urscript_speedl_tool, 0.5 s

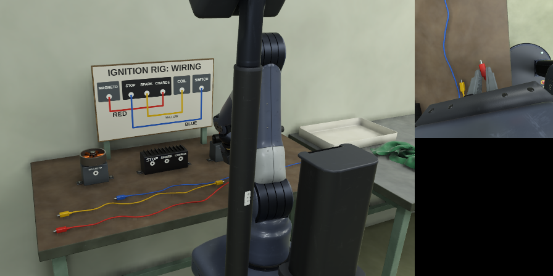R 131 617 1219, 28 94 20, 57 1 -82, 12. Base. Camera 688, 1 37 93, 100 -2 0

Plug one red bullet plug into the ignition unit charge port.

speedl(in_tool([-0.003, -0.097, -0.042, 0.26, -0.01, -0.67]), a=5)
rq_move(255)
set_base([0.000, 0.000, 0.000])
